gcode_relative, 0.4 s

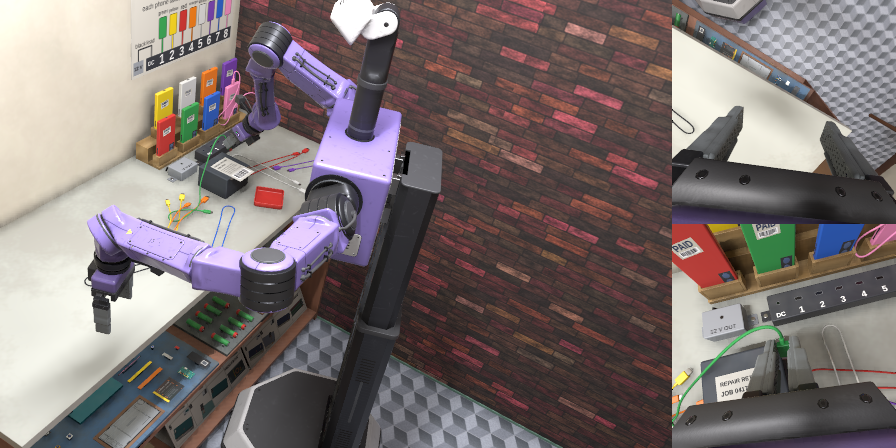R 451 -448 118, 55 -30 -78, -42 -90 5, 15. L 450 421 199, 0 0 -100, 0 100 0, 94. Base. Camera 32 1331 1215, 2 -80 -59, -97 -15 18

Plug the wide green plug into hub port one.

T1 G91 G1 X37.4 Y-46.2 Z-24.1 A-6.6 B-18.5 C5.3 S0.0
